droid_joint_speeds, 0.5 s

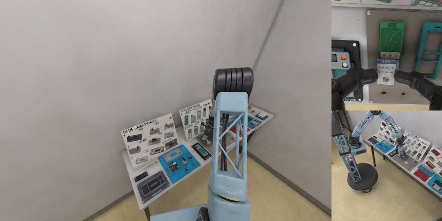R joints 17 36 -13 110 13 35 31, 617 -283 860, 1 -1 -100, 36 -93 1, 26, tips 0 -27 158, 30 122 160, 0 23 160, -30 121 160. Torso joints 465. Base. Camera 27 189 1635, 82 -13 -56, -16 -99 0

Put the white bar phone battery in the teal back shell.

[-0.14, -0.18, 0.01, 0.41, 0.02, -0.24, 0.08, 0.84, 0.000, 0.000, 0.000, 0.000, 0.000, 0.000, 0.000, 0.000, 0.000, 0.000, 0.003, -0.003, 0.000, 0.000, 0.000, 0.000]
